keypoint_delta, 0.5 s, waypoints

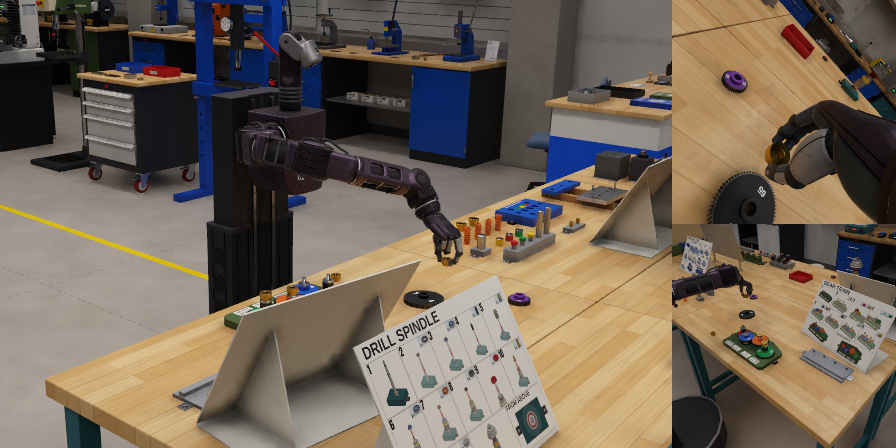R 284 699 2029, 0 100 0, 77 0 -64, 22, tips 12 21 104, 21 55 106, 5 56 105, -9 35 47, -18 35 43. Base. Camera 1671, 0 29 96, 100 -2 0

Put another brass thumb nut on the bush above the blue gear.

R420480419511500492488500511t501513497i498491498m500495498r500500500l500500500 B500500500
